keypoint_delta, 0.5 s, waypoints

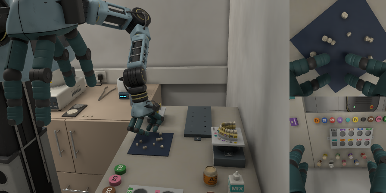R -127 114 332, 0 100 0, 23 0 97, 112, tips 19 -66 131, 19 66 131, -19 66 131, -19 -66 131. L -23 472 831, 14 97 -17, -76 0 -64, 20, tips 19 18 109, 19 -19 109, -19 -18 109, -19 19 109. Base. Camera 489, -3 36 93, 100 8 0

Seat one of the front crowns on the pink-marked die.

R500500501500499499500500499t500500500i500500500m500500500r500500500 L503478494498500503495500492t500498499i500502501m500502501r500497499 B500500500
